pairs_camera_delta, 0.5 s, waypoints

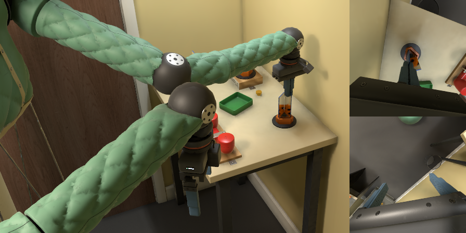R 54 150 972, 11 81 58, 24 -58 78, 110. L 411 -87 1693, 11 81 58, -92 31 -26, 2. Base. Camera 1072, -11 -81 -57

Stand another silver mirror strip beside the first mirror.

R: position x=+0 y=+0 z=+0 | L: position x=+1 y=+9 z=+7 rotation rx=+0.0 ry=+0.1 rz=-0.1 grip=-2 | base forward=+0 left=+0 turn_left=+0.0
